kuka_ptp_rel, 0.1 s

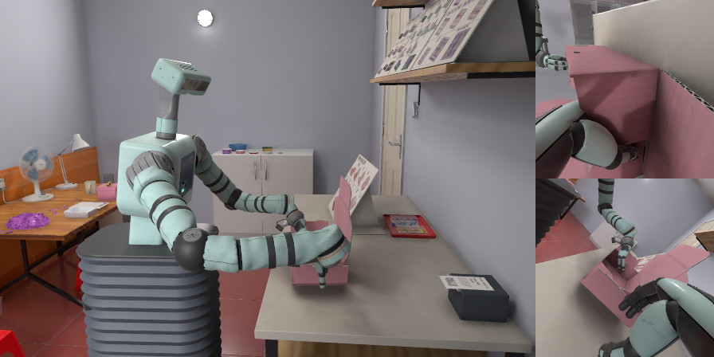R joints 43 59 -25 74 147 -97 -50, 514 -302 107, 2 29 -96, 6 96 29, 45, tips 12 11 105, 18 68 105, 3 68 105. L joints 30 37 -34 106 59 -53 -46, 525 104 26, 68 0 -73, 0 100 0, 0, tips 10 -34 104, 18 -44 105, 2 -44 105. Torso joints 224. Base. Camera 432 -1316 573, -5 98 -20, 100 5 -2

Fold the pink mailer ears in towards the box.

R: PTP_REL {A1 -0.77, A2 -2.56, A3 0.46, A4 -4.14, A5 0.49, A6 -0.97, A7 -3.61}
R: GRIP(45.0)
